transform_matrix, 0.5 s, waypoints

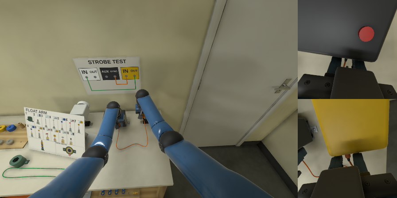R 695 5 149, 13 0 -99, 0 -100 0, 26. L 693 184 68, 14 0 -99, 0 -100 0, 27. Base. Camera 114 -4 841, 74 -4 -67, -5 -100 0
right matrix: 0.991 0.002 0.132 0.695 0.002 -1.000 0.002 0.005 0.132 -0.002 -0.991 0.149; gripper: 0.026
left matrix: 0.990 0.000 0.140 0.693 0.000 -1.000 0.003 0.184 0.140 -0.003 -0.990 0.068; gripper: 0.027
base: 0.000 0.000 0.000

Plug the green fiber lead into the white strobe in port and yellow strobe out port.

right matrix: 0.965 -0.147 0.218 0.637 -0.144 -0.989 -0.034 -0.005 0.221 0.001 -0.975 0.213
left matrix: 0.964 -0.153 0.216 0.636 -0.150 -0.988 -0.032 0.178 0.218 -0.002 -0.976 0.140
